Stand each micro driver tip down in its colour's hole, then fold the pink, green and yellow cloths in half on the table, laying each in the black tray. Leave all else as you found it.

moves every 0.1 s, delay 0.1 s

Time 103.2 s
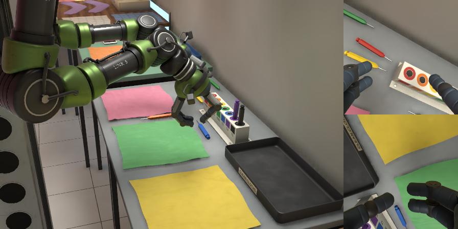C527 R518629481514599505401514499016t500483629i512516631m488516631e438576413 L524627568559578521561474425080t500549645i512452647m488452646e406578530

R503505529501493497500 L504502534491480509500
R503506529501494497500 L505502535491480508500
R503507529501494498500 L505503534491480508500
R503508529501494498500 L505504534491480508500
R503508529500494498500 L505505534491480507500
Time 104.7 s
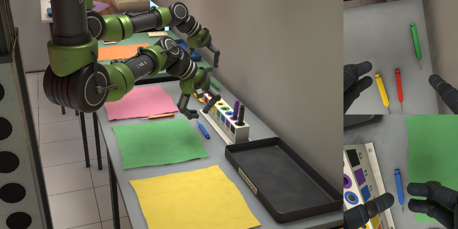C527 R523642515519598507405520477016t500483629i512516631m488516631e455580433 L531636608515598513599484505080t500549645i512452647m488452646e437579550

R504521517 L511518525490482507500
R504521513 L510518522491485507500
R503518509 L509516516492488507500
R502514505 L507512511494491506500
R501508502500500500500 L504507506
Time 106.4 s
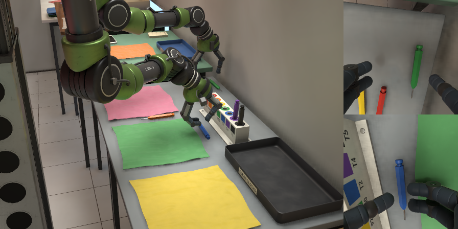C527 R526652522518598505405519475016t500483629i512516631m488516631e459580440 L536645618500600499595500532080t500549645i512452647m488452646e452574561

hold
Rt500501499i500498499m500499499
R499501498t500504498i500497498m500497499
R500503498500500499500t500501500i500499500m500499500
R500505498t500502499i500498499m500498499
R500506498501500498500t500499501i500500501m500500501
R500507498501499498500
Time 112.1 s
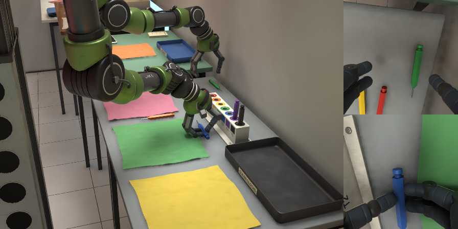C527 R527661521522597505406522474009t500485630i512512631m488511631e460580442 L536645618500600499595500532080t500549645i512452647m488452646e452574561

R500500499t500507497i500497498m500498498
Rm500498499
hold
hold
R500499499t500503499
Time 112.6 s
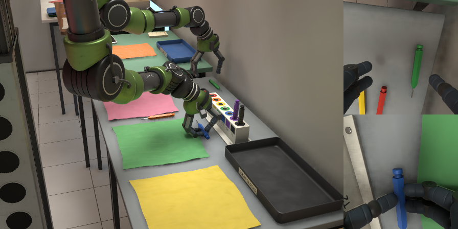C527 R527661521522597505406522474006t500488629i512512630m488511630e460580442 L536645618500600499595500532080t500549645i512452647m488452646e452574561

hold
hold
R499498499
hold
R499497499
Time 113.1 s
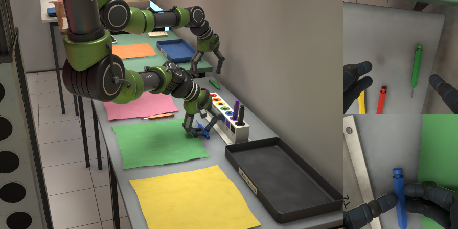C527 R527661521522597505406522474006t500488629i512512631m488512631e460580442 L536645618500600499595500532080t500549645i512452647m488452646e452574561

R499497499t500504498i500496498
R499497499
Rt500505497i500495498m500496498
hold
hold
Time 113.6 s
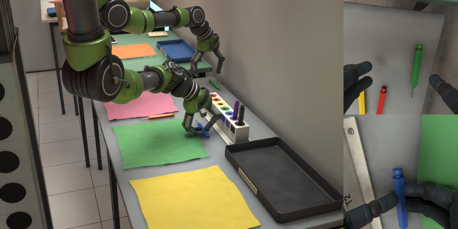C527 R527660521522597505406522474006t500489628i512511631m488512631e460580442 L536645618500600499595500532080t500549645i512452647m488452646e452574561

hold
hold
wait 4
R499494499
R498487499
R497477498501499499500
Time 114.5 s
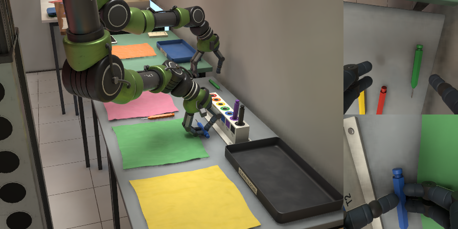C527 R527659521522597505406522474005t500489628i512511631m488512631e459580441 L536645618500600499595500532080t500549645i512452647m488452646e452574561

R496470498500498497500
R496464498499494492500t500503499i500495497
R496460498498491487500
R496460498496488484500
R498462498494487482500
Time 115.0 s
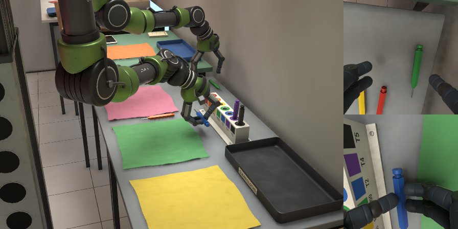C527 R526646521530595506410530468006t500489628i512511631m488512631e456580435 L536645618500600499595500532080t500549645i512452647m488452646e452574561

R499466499492487482500
R501469500491487482500
R501473500490488482500
R502475501489489482500
R503477501488490482500
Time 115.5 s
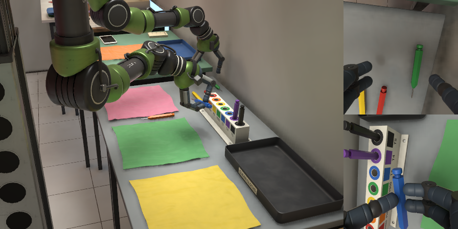C527 R526633521552586503427546449006t500489628i512511631m488512631e454580430 L536645618500600499595500532080t500549645i512452647m488452646e452574561

R504479501487490482500
R504480501487491482500
R505482501486491482500
R505484501486492483500
R507485501485493483500
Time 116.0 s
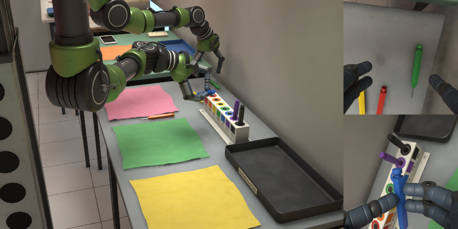C527 R529625521571570497447550432006t500489628i512511631m488512631e454580430 L536645618500600499595500532080t500549645i512452647m488452646e452574561

R507486501485494483500
R508488502484494483500
R508489502484494483500
R509490502484495483500
R510491502483496484500
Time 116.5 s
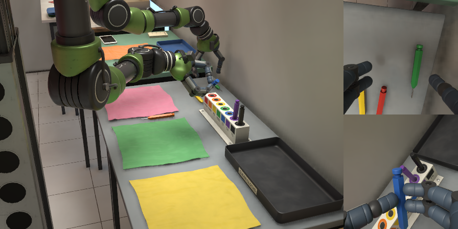C527 R532620522586551490465544417006t500489628i512511631m488512631e455580432 L536645618500600499595500532080t500549645i512452647m488452646e452574561

R510493502483496484500
R511494502482497484500
R511495502482497484500t500503499i500494496m500495497
R512497502482497485500
R513499502481497486500
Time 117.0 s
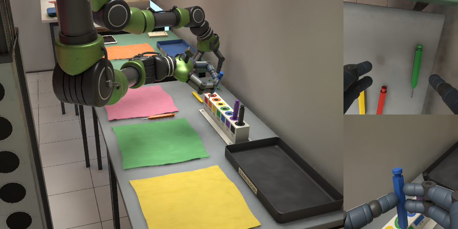C527 R537617523595527485477529407006t500488629i512511631m488511631e456580437 L536645618500600499595500532080t500549645i512452647m488452646e452574561

R514500502481498486500
R515502502481499487500
R515504502482499488500
R515506502484499490500
R514509501489500494500
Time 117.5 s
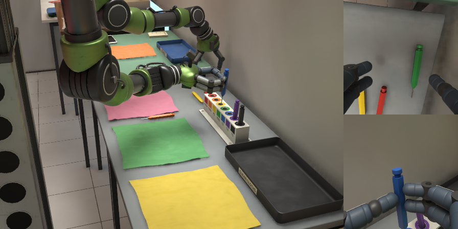C527 R543617524598505483483507402006t500488629i512511631m488511631e459580443 L536645618500600499595500532080t500549645i512452647m488452646e452574561

R512510500494500497500
R508508499
hold
hold
hold
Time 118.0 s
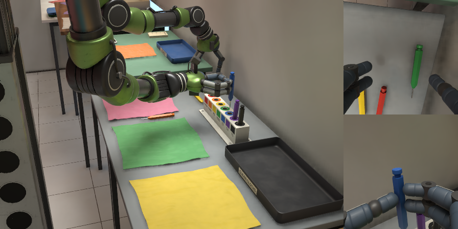C527 R547620525599500483483500401006t500488629i512511631m488511631e460579446 L536645618500600499595500532080t500549645i512452647m488452646e452574561

hold
R500500499
R500501499
R500503500
R500505500
R500506499
R500507499
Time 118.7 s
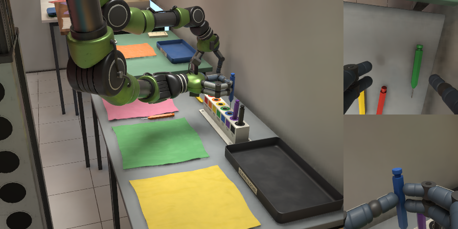C527 R548621525599500483483500401006t500488629i512511631m488511631e461579447 L536645618500600499595500532080t500549645i512452647m488452646e452574561

R500507499
R499507499
R499507499
R499507499
R499507499
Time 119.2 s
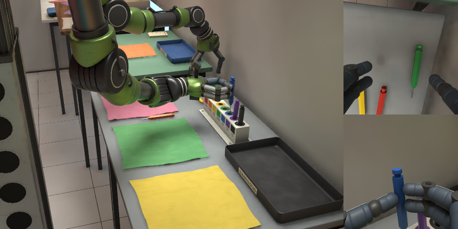C527 R548624525599500483483500401006t500488629i512511631m488511631e462579449 L536645618500600499595500532080t500549645i512452647m488452646e452574561

R499507499
R499507499
R500507499
R500507499
R500507499
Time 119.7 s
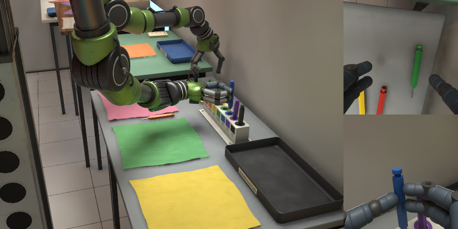C527 R548627525599500483483500401006t500488629i512511631m488511631e463579451 L536645618500600499595500532080t500549645i512452647m488452646e452574561

R499507498
R499507498
R499507499
R499506499
R499507499
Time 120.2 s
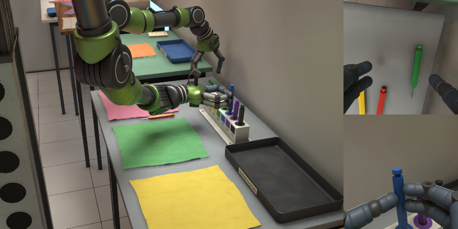C527 R548630525599500483483500401006t500488629i512511631m488511631e464578454 L536645618500600499595500532080t500549645i512452647m488452646e452574561

R499507499
R500507499
R500507499
R500507499
R499507499
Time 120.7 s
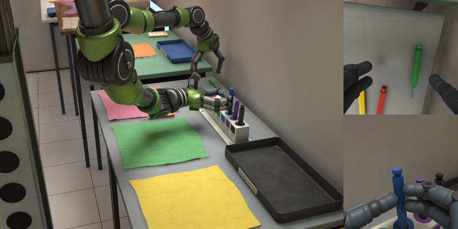C527 R548633525599500483483500401006t500488629i512511631m488511631e465577457 L536645618500600499595500532080t500549645i512452647m488452646e452574561

R499507499
R499506499
R500506499
R500506499
R499505499
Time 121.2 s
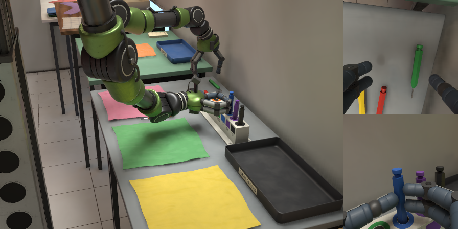C527 R548636525599500483483500401006t500488629i512511631m488511631e466576460 L536645618500600499595500532080t500549645i512452647m488452646e452574561

R499504499
R499503499
hold
hold
hold
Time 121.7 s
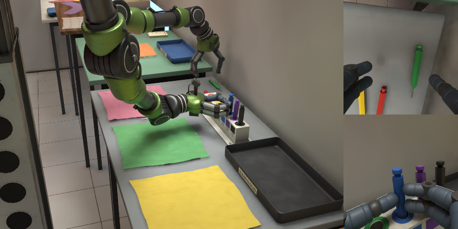C527 R548638525599500483483500401006t500488629i512511631m488511631e467575462 L536645618500600499595500532080t500549645i512452647m488452646e452574561

hold
Rt500502500i500497498m500498499
Rt500500499i500499500m500499500
Rt500499500i500502500m500502500
Rt500497500i500503500m500503500
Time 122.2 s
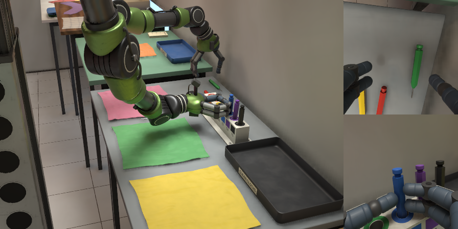C527 R548638525599500483483500401007t500487629i512512631m488512631e467575462 L536645618500600499595500532080t500549645i512452647m488452646e452574561

Rt500496500i500504500m500504500
Rt500496500i500504500m500504500
Rt500497500
hold
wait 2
R492498500
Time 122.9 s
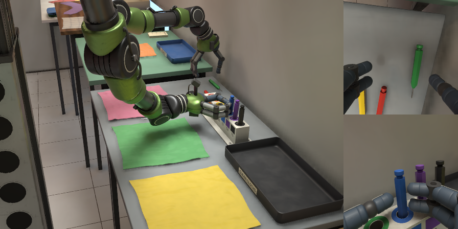C527 R548638525599500483483500401017t500482629i512517631m488517631e467575462 L536645618500600499595500532080t500549645i512452647m488452646e452574561

R484497502
R471494503
R462491504501500500500
R456488503505500502500
R455486501509500504500
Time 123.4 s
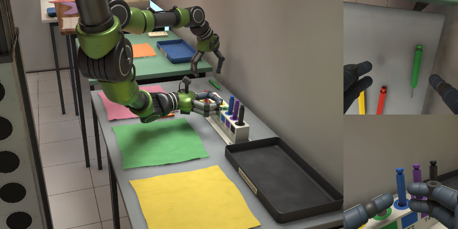C527 R537636527599501483483501401017t500482629i512517631m488517631e462577457 L536645618500600499595500532080t500549645i512452647m488452646e452574561

R460484498514501507500
R467484495517502510500
R474485492519503512500
R480486489519505513500
R484487487518506514500
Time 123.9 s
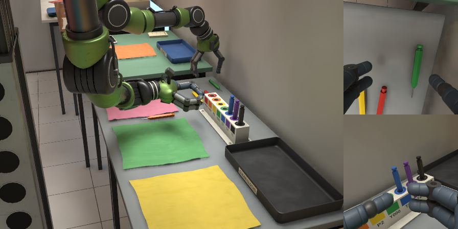C527 R524631525597518482479521405017t500482629i512517631m488517631e457580445 L536645618500600499595500532080t500549645i512452647m488452646e452574561

R486488486518506515500
R488489483517507515500
R489489481516507515500
R491490480516507516500
R492491478515508516500
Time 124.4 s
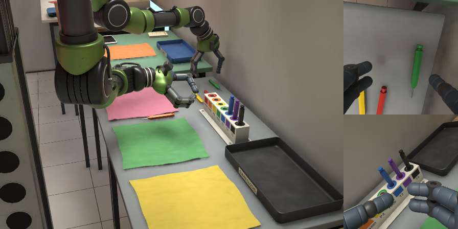C527 R519627519589542481464536414017t500482629i512517631m488517631e456580433 L536645618500600499595500532080t500549645i512452647m488452646e452574561

R494491476515509517500
R494492474514509517500
R495492472514509517500
R495493471513510517500
R496493468513511517500
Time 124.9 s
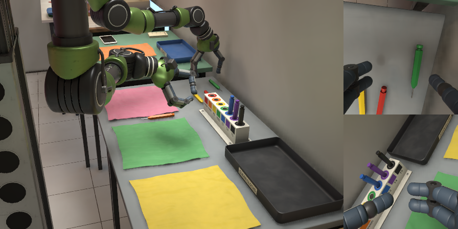C527 R517625509573565482445541427017t500482629i512517631m488517631e454579422 L536645618500600499595500532080t500549645i512452647m488452646e452574561

R496494467512512517500
R497495464511512516500
R497495463511513516500
R497496461511514516500
R497496459510515515500
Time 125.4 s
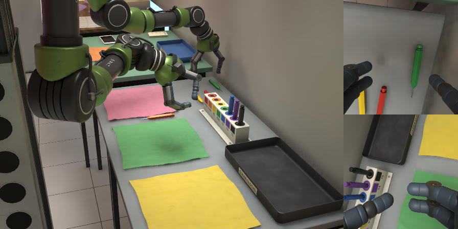C527 R515623495553583483425536445017t500482629i512517631m488517631e450577412 L536645618500600499595500532080t500549645i512452647m488452646e452574561

R498498458510516515500
R498498457509516514500
R498499456509517513500
R498499456508518512500
R499499456507519511500
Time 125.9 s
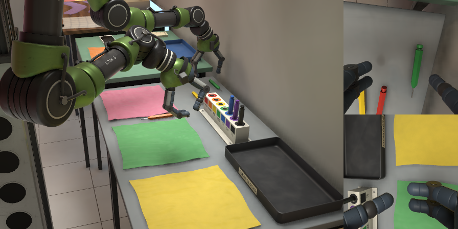C527 R514623478532594485409526468017t500482629i512517631m488517631e440574404 L536645618500600499595500532080t500549645i512452647m488452646e452574561

R499500456507520510500
R499500457507521509500
R498501457507521509500
R499501458506522508500
R499501459506522507500
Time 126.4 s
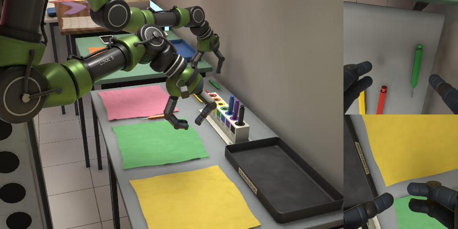C527 R514623461515598488401514497017t500482629i512517631m488517631e427571406 L536645618500600499595500532080t500549645i512452647m488452646e452574561

R499501460506522506500
R499501461506522505500
R498501460505523504500
R498501461505523504500
R499501461505523503500
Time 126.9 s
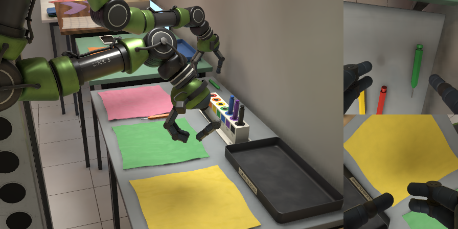C527 R513624446504600494404506529017t500482629i512517631m488517631e417570415 L536645618500600499595500532080t500549645i512452647m488452646e452574561

R499502462504523502500
R499502464504522502500
R499502467503520501500
R499501472503517501500
R499501478502513500500
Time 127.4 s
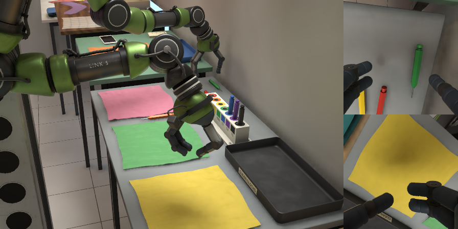C527 R513625432500600499417501555017t500482629i512517631m488517631e413570427 L536645618500600499595500532080t500549645i512452647m488452646e452574561

R499500486501508500500
hold
hold
hold
hold
L500503499
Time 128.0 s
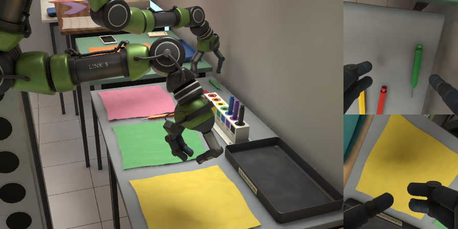C527 R513625429500600500421500561017t500482629i512517631m488517631e413570430 L536645618500600499595500532080t500549645i512452647m488452646e452574561

L500507498
L500514498
L500519497
L500522497
L500523497501501500500
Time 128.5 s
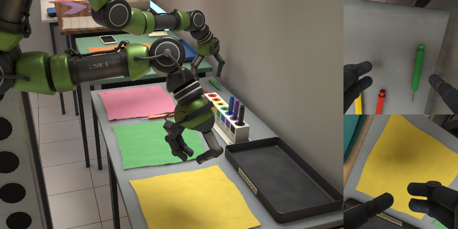C527 R513625429500600500421500561017t500482629i512517631m488517631e413570430 L537651618500600499595500532080t500549645i512452647m488452646e453573562

L500520497
L500516497
L499509498
L498504498
L496501498
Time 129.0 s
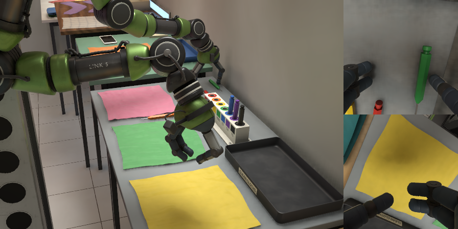C527 R513625429500600500421500561017t500482629i512517631m488517631e413570430 L537657617500600500595500531080t500549645i512452647m488452646e454573563

L495500498
L494499498
L494499498
L493499498
L493499498
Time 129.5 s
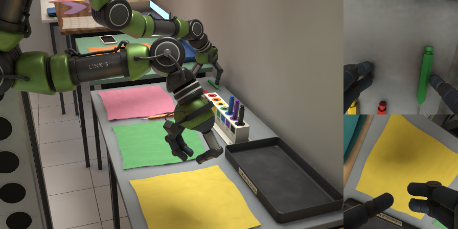C527 R513625429500600500421500561017t500482629i512517631m488517631e413570430 L535657616500600500595500531080t500549645i512452647m488452646e452574561

L493499498
L494499498
L495499498
L496499498
hold
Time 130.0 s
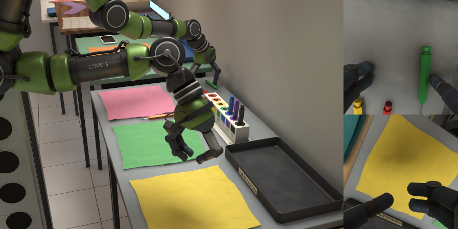C527 R513625429500600500421500561017t500482629i512517631m488517631e413570430 L533657616500600500595500531080t500549645i512452647m488452646e451575560

L498500499
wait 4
L499499500
hold
hold
L501498501t500492495i500508494m500509493
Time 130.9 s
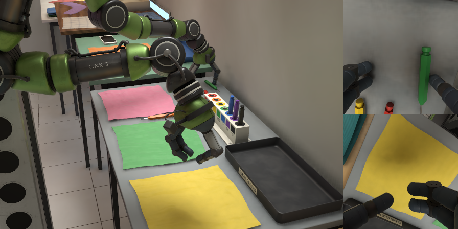C527 R513625429500600500421500561017t500482629i512517631m488517631e413570430 L532657616500600500595500531080t500549646i512452647m488452646e450575560

L503496502t500488489i500512489m500512488
L504495503501499499500t500486485i500514485m500514485
L504494502t500488488i500512489m500512490
L503496502501499498500t500489494i500511495m500511496
L503497502501499498500t500489498i500510498m500510499
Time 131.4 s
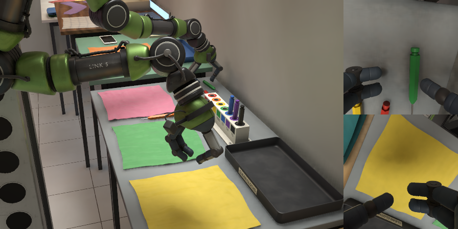C527 R513625429500600500421500561017t500482629i512517631m488517631e413570430 L534656617501600501595499532041t500530630i512471631m488472631e451574561

L503498502501498497500t500488500i500512500m500511500
L503499502501498497500t500498499i500502499m500502499
L503499502501498496500t500498500i500502500m500503500
L503500502501498496500t500498499i500501499
L502500502502498496500t500495498i500504499m500503499
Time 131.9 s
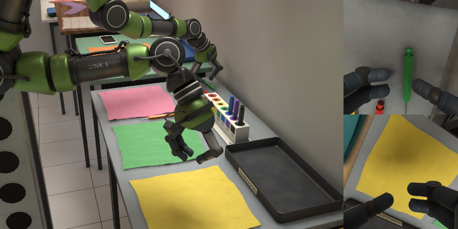C527 R513625429500600500421500561017t500482629i512517631m488517631e413570430 L536656618506600502594494534025t500521629i512479630m488480631e451574560

L502499502502498496500t500499500i500501500m500501500
L503499502502498496500t500499500i500501500m500502499
L503499502501498496500t500499501i500502500m500502500
L503499502501498496500t500499500i500501500m500501500
L503499502501498496500t500497498i500503499m500502499
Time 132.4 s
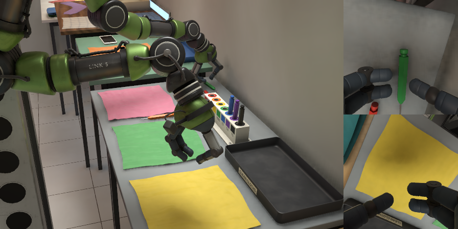C527 R513625429500600500421500561017t500482629i512517631m488517631e413570430 L537656619511599504592488537019t500519629i512482630m488483630e450575560

L503499502502498497500t500499500i500500501m500501500
L503499502502498497500t500498500i500501500m500502500
L503499502t500502502i500499501m500499501
L503499502501499498500t500499500i500502500m500501500
L503499502t500500501i500501501m500499501
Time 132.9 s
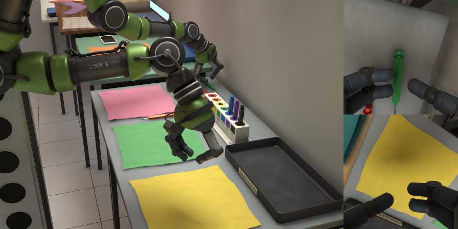C527 R513625429500600500421500561017t500482629i512517631m488517631e413570430 L538656620514599507591484539017t500518629i512483630m488484630e450575560

L502499501500500498500i500501500
hold
L500499500500500499500
hold
L499499499
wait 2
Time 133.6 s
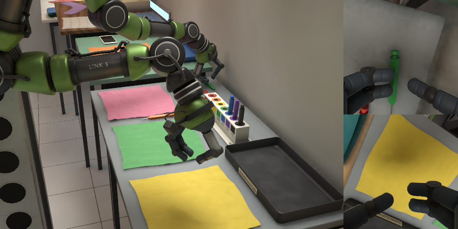C527 R513625429500600500421500561017t500482629i512517631m488517631e413570430 L539656620516599507591483539017t500517630i512484631m488483631e450575560

L498500498
L497502498
L495505497500499500500
L495507497
L495509497
L497510498
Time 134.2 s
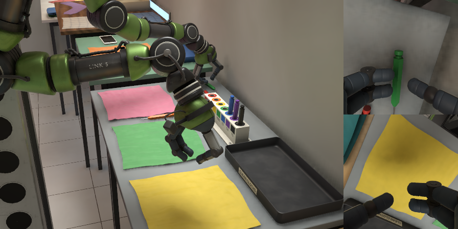C527 R513625429500600500421500561017t500482629i512517631m488517631e413570430 L538657620516599507590483539017t500517630i512484631m488483631e449575559

L498509498
L499507499
hold
L499502500
hold
